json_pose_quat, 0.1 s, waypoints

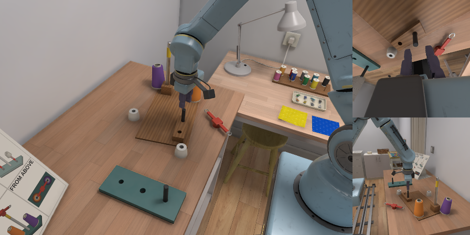R 494 -125 107, 0 0 -100, -16 -99 0, 27. Camera 279 464 587, 28 -70 -65, -91 -41 6
{"arm": {"position": [0.494, -0.125, 0.107], "rotation": [0.000, 0.997, -0.082, 0.000], "gripper": 0.027}}

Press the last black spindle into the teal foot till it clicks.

{"arm": {"position": [0.494, -0.124, 0.107], "rotation": [0.001, 0.997, -0.083, -0.004]}}
